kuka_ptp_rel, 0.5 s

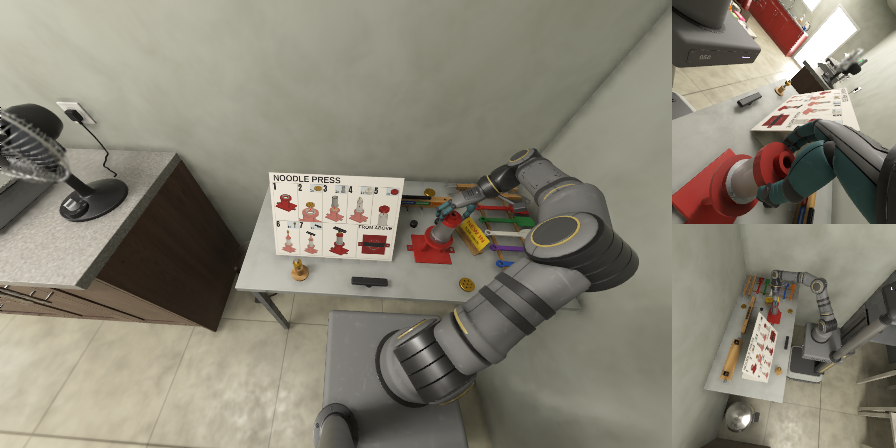R joints 59 45 39 75 6 86 -119, 445 -170 196, 0 0 -100, -5 100 0, 52, tips 13 6 105, 18 71 105, 3 71 105. Torso joints 574. Base. Head 3 54. Camera 12 161 737, 59 3 -81, 5 -100 0

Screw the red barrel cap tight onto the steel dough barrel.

PTP_REL {A1 10.33, A2 -24.25, A3 0.15, A4 32.66, A5 24.20, A6 -42.55, A7 31.83}
GRIP(37.2)
SET_thumb({thumb_x 0.1, thumb_y 1.4, thumb_z -0.8})
SET_index({index_x 0.1, index_y -1.0, index_z -0.1})
SET_middle({middle_x -0.1, middle_y -1.8, middle_z -0.4})
